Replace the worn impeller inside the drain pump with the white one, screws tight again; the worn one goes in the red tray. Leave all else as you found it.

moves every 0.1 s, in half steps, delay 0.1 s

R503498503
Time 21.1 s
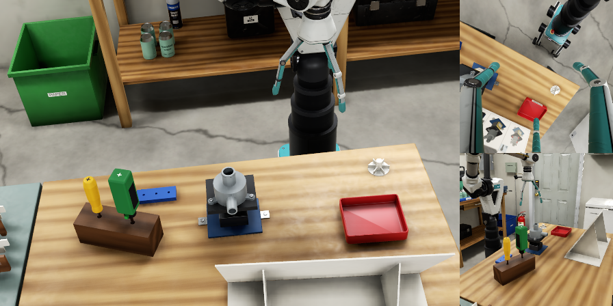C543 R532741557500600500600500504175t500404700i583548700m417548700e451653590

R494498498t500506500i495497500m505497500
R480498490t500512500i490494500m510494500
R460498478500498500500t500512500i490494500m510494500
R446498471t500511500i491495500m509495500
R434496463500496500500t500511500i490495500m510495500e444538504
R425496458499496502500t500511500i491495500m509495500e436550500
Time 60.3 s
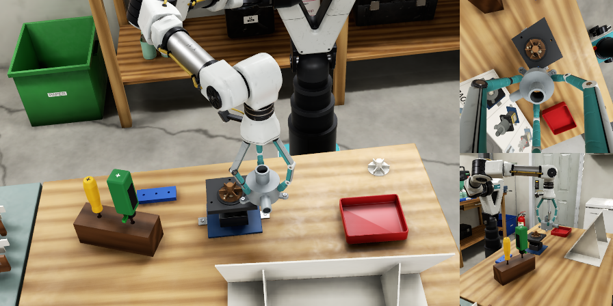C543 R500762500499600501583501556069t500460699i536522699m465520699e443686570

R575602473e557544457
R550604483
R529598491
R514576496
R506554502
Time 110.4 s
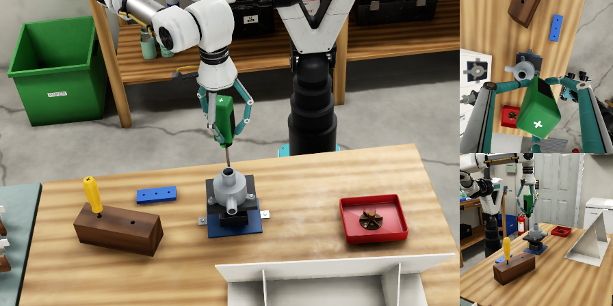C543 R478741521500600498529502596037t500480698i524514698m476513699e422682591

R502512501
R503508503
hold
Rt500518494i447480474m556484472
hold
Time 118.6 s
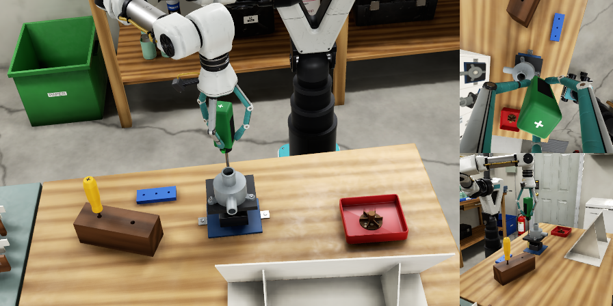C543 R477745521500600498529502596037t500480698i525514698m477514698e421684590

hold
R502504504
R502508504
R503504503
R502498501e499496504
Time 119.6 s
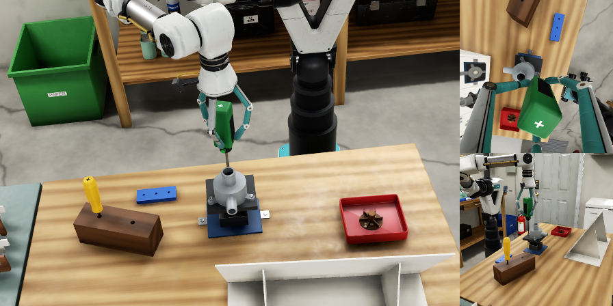C543 R477745521500600498529502596037t500480698i525514698m477514698e421683591

R503502503
R503504503
R503504503
hold
R502500501
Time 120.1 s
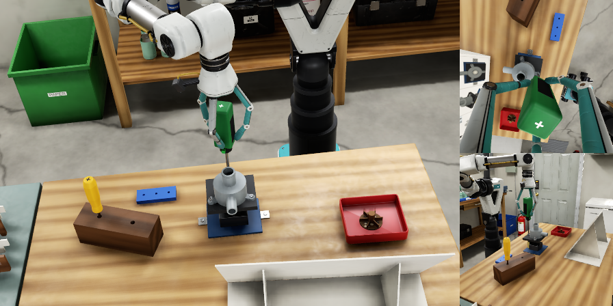C543 R478745521500600498529502596037t500480698i525514698m477514698e421683591

R502496501
hold
hold
Ri444485474
R500496503497506500500
R500498503499522502500
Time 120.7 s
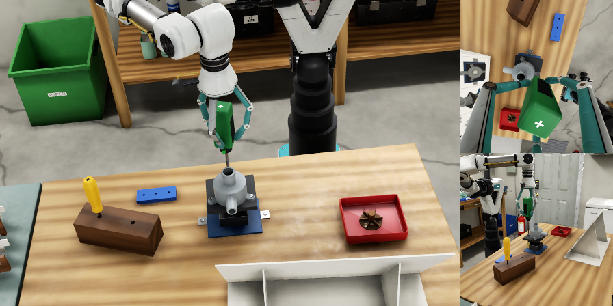C543 R477745521500600498528502596037t500480698i525514698m477514698e421683591

R500498503500536500500
R502498504500546500500
R502498504500550500500
R500498506500550500500i443487474
R500498506500546500500m551477473
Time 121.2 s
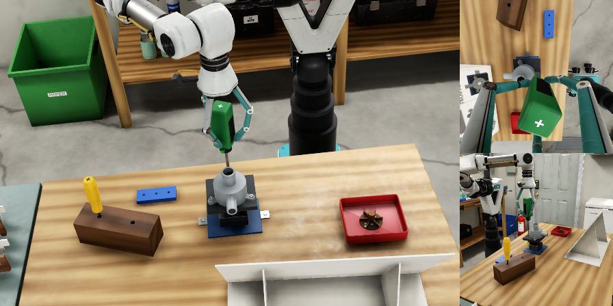C543 R477745521500600497549502587037t500480698i526512698m479516698e421683591

Rt501517495m551475473
Rt501517495i441490474
Rt501517494m550473472
R502498504500504500500
Rt501518494
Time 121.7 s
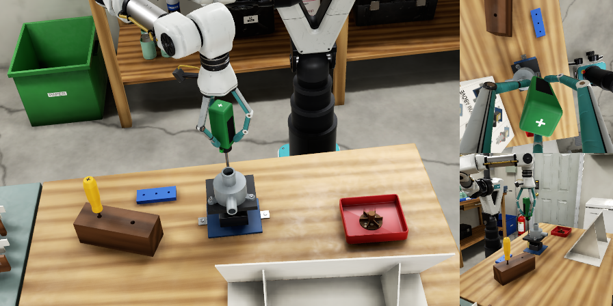C543 R477745521499600498565502576037t500480698i527510698m480518698e421683591

Rt501518494m549473473
hold
R502496501500492500500t501518494i440491474m548472473
R503494500500482500500
R503494500499472502500t501519494m549471473
R503492500499468502500e500500500
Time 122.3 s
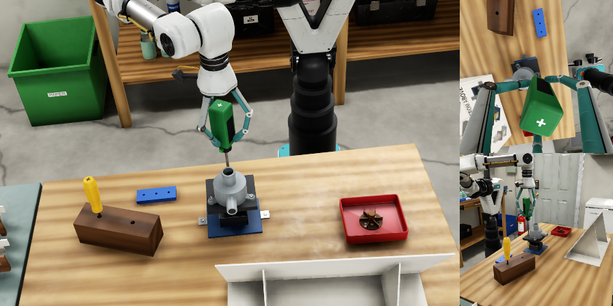C543 R477745521500600498560502580037t500480698i526512699m479516698e421683591

R504492501500466500500t501519494m548474475e499500502
R504490501500466500500
R504488501500470500500t501519494i445485474m551478474
R504484501500476500500t501519494i445482473m553479474
R506480502500484500500t501519494i445479471m555481473
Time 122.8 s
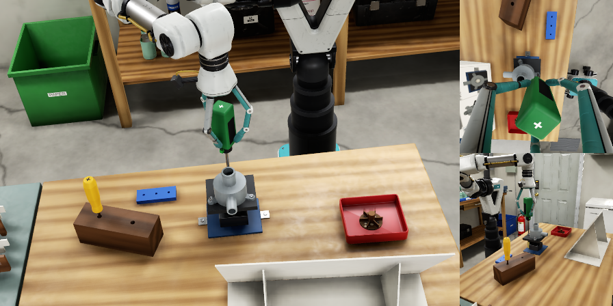C543 R477745521500600498540502592037t500481698i521518698m473510699e421683591

R505472504t501519494i446477471m556483473
R490476505t501518494i451473473m559488473
R475476502500498500500i455470474m562491473
R456478493i456470475m563492473
R442482481500496500500i457470476m563493473
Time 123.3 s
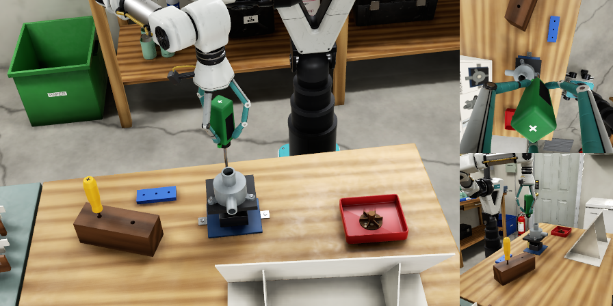C543 R475741521500600498534502594037t500480698i516519697m470506698e421682592

R442490463499494502500i458473478
R451494446499494502500
R473496434499494502500t500519494i449480475m558482471
R494496428500494500500i443486474m551476472e540494458
R512498438i438492473m544471474
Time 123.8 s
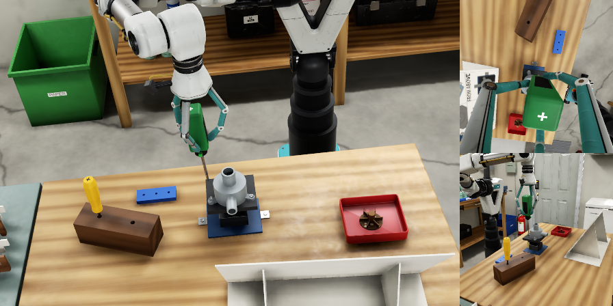C543 R465739511500600498531502595038t500481698i532504699m488521696e421684590

R520500453499496502500t501518494i436496473m541468475
R518498473t501518494i435496473m541468475
R512498489t501519494i435497473m541468476
Rt501520493i436497472m541471477
Rt501520494i440489472m547476476
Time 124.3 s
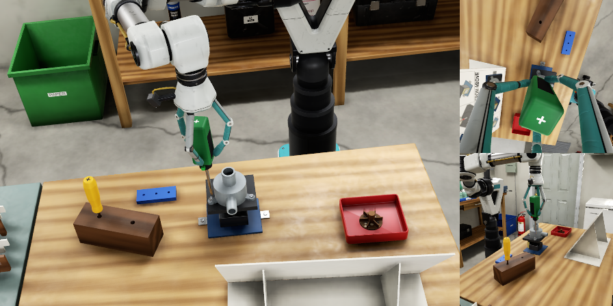C543 R467740503500600498529502596037t500480698i523515699m475511698e428682584

Rt501519494i447474470m558486474
Rt500515495i463462476m566498473
R502496504498500499500t500512496i477459482m569507474
R498498506494500495500t499511497i486460488m567513477
R493500508491500492500t499513496i486460487m566516478
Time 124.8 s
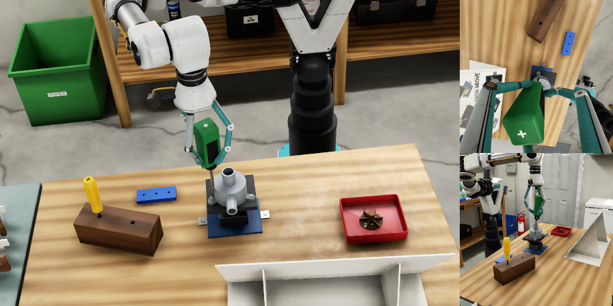C543 R467740503499600497529503596039t500482697i500523693m465489696e428682584

R488502511489500491500t499518494i478458481m566516478
R488504511489500491500t499523492i475460479
R492506509t499528490i468462475m565512476
R496510505t499529490i458469474m562504475
R499512504t499526491i435490471m540474477
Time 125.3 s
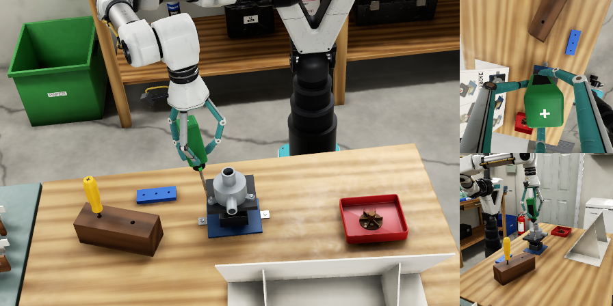C543 R465742504505599491529508595034t500489695i527482692m503527691e422685589

R502512501t500522491i464514495m514458488
Rt500514495i475523506m502464496
Rt500507498i484528509m495471499
Rt500503500i489528508m492476500
Rt500501500i492528507m491480501
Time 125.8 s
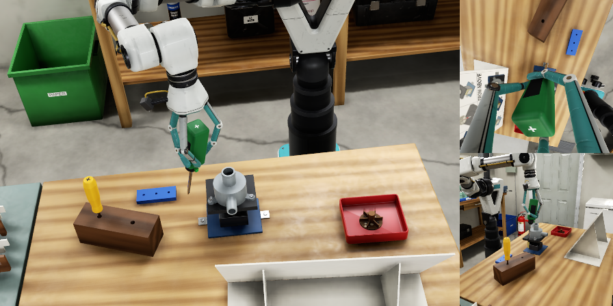C543 R464744503505599490529508595032t500488697i516476689m502525695e421686589

Rt500498501i494528507m492483501
Rt500494501i493523503m500485498
R502502504t500495501i492517501m508488496
R502510504t500494502i496509501m507492498
R502512504i499505501
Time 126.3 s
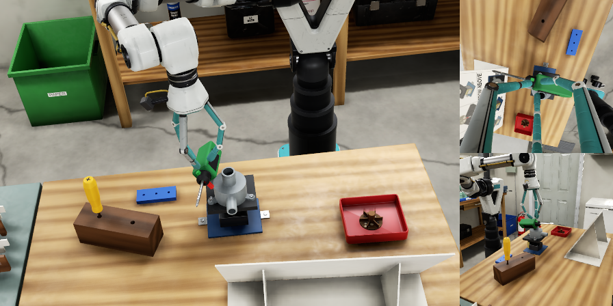C543 R464744504505599490529508595023t500483698i516508698m484510698e421686589

R503510503t500497501i501502501m498501501
hold
R503500503m499501500
hold
hold
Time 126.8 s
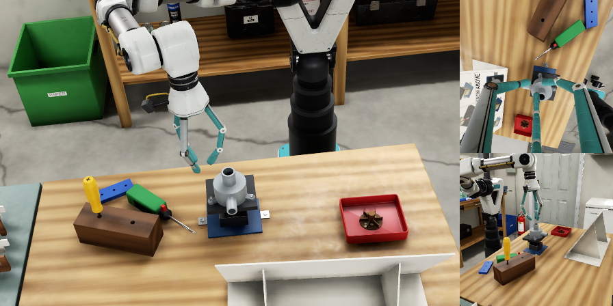C543 R465746504505599491529508595029t500479700i518510699m482510699e420687589

hold
R503500503
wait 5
R502500501
hold
hold
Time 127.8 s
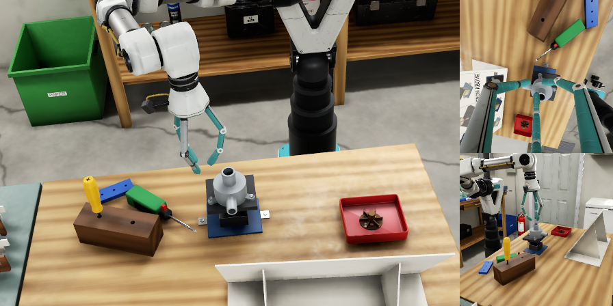C543 R465746504505599491529508595029t500479700i518510699m482510699e420687589

hold
hold
R502500504
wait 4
R503496503
hold
R503494503
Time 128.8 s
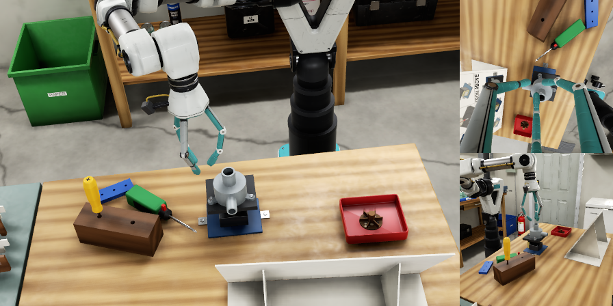C543 R464747504505599491529508595029t500479700i518510699m482510699e420687589

hold
hold
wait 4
R502496501
R502494501
hold
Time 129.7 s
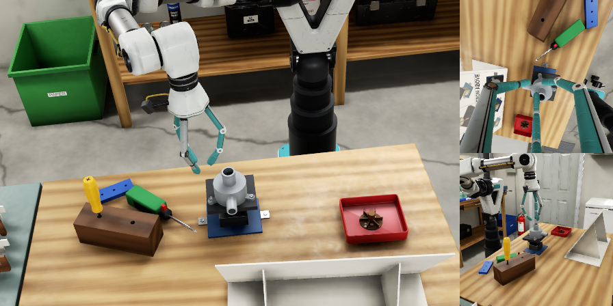C543 R464746504505599491529508595029t500479700i518510699m482510699e420687589

R503494503
hold
hold
hold
R503504503
R503508503
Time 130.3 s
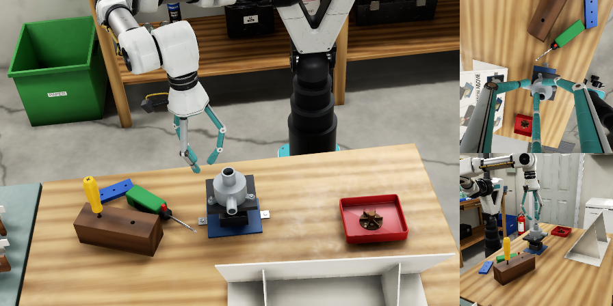C543 R465745504505599491529508595029t500479700i518510699m482510699e421687589

R503504503
R502494504
hold
hold
R502496501
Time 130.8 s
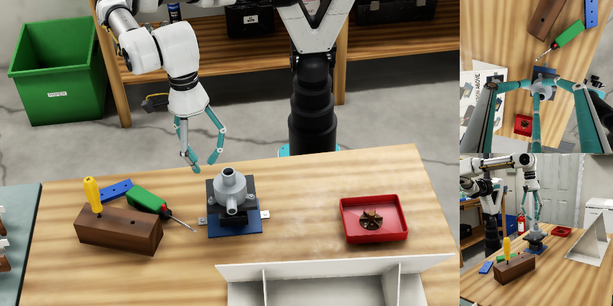C543 R465746504505599490529508595029t500479700i518510699m482510699e420687589

hold
hold
hold
R503504503
R503508503
hold
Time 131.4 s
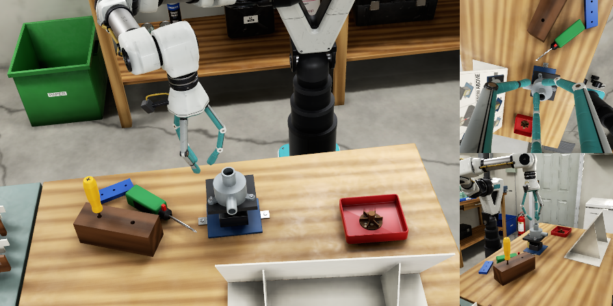C543 R465746503505599491529508595029t500479700i518510699m482510699e421687589

hold
R503496503
R503490503
hold
hold
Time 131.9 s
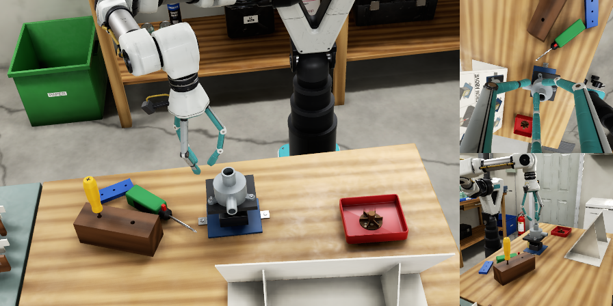C543 R465746503505599491529508595029t500479700i518510699m482510699e420688589

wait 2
R502504504
R502508504
R500504503
R502496501
R502492501
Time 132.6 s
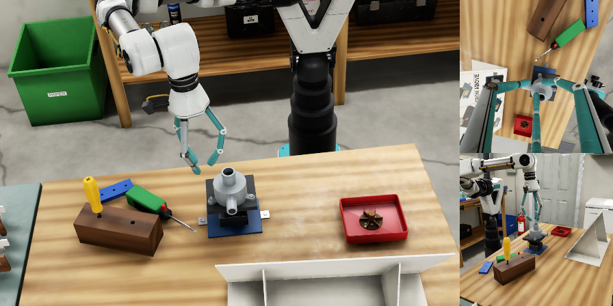C543 R465747504505599491529508595029t500479700i518510699m482510699e420688589

R503492503
hold
hold
hold
R503504503
R503508503
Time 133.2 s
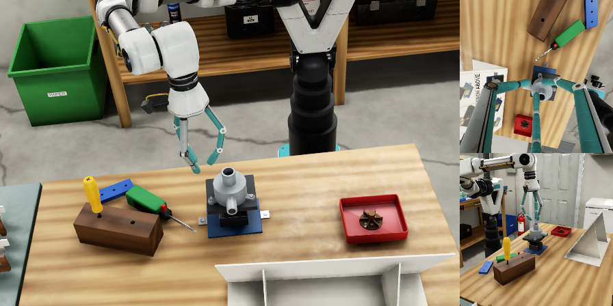C543 R465746504505599491529508595029t500479700i518510699m482510699e420687589

R503504503
R503496503
R503492503
hold
hold
